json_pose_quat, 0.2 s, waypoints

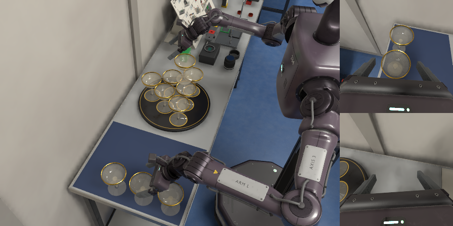R 581 -451 96, 69 5 -72, 7 -100 0, 110. L 587 326 145, 67 -8 -74, -12 -99 0, 110. Camera 443 878 1178, 7 -64 -76, -99 -11 1
{"right": {"position": [0.581, -0.451, 0.096], "rotation": [0.013, -0.928, -0.032, -0.372], "gripper": 0.110}, "left": {"position": [0.587, 0.326, 0.145], "rotation": [0.021, 0.930, -0.056, 0.362], "gripper": 0.110}}

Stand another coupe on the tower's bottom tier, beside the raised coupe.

{"right": {"position": [0.580, -0.452, 0.096]}, "left": {"position": [0.594, 0.326, 0.127], "rotation": [0.022, 0.930, -0.058, 0.362]}}
